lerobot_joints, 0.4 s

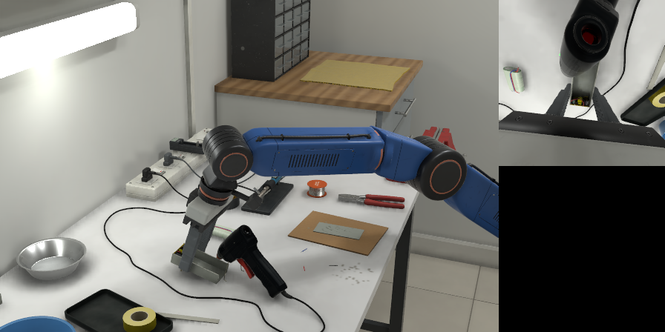R joints -87 48 35 -13 83 44, 377 925 33, 24 22 -95, -69 73 0, 51. Camera -877 1313 790, 85 -36 -38, -39 -92 0
{"j1.pos": -87.5, "j2.pos": 47.7, "j3.pos": 35.4, "j4.pos": -13.2, "j5.pos": 83.0, "j6.pos": 44.1, "grip.pos": 40}

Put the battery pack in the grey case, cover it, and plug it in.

{"j1.pos": -87.3, "j2.pos": 48.6, "j3.pos": 33.3, "j4.pos": -15.5, "j5.pos": 81.8, "j6.pos": 43.9, "grip.pos": 36}
